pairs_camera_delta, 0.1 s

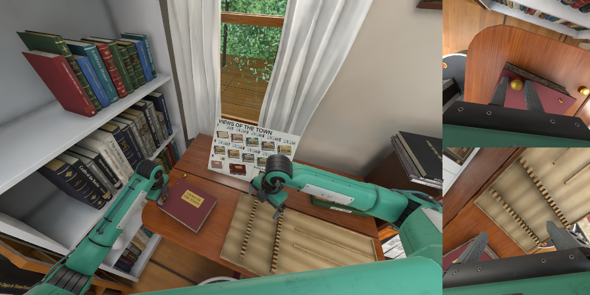R 158 211 628, -3 70 71, 62 57 -53, 110. L -268 234 760, -2 71 70, 27 -67 69, 31. Base. Head -6 45. Camera 775, 2 -70 -71

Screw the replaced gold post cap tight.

R: position x=+0 y=+0 z=+0 | L: position x=+1 y=+0 z=+1 rotation rx=+0.5 ry=-20.3 rz=-19.8 | base forward=+0 left=+0 turn_left=+0.0 | head pan=-0.1 tilt=+0.2
